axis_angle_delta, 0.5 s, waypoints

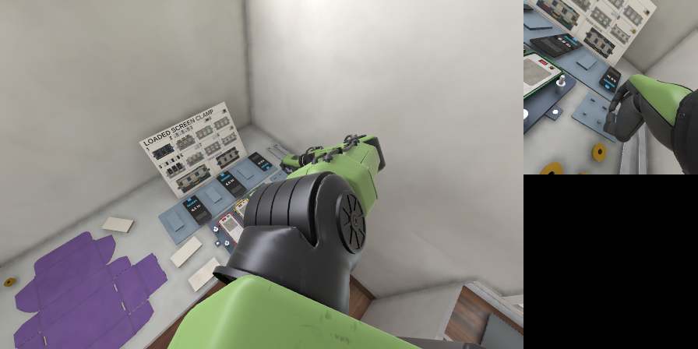R 178 -660 55, 7 -3 -100, 91 -40 7, 0, tips 18 35 106, 19 54 108, 7 44 64, -10 42 58. Base. Head -68 53. Camera 78 -70 811, 23 -56 -79, -93 -37 0

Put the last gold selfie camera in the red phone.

position: 11.1 5.9 1.4; rotation: -0.77 -0.31 0.56 7.2; gripper: 0.0; thumb: 0.1 0.5 -0.2; index: 0.1 -0.4 -0.2; middle: 0.0 0.0 0.0; ring: 0.0 0.0 0.0
base: 0.0 0.0 0.0
head: 0.1 0.0
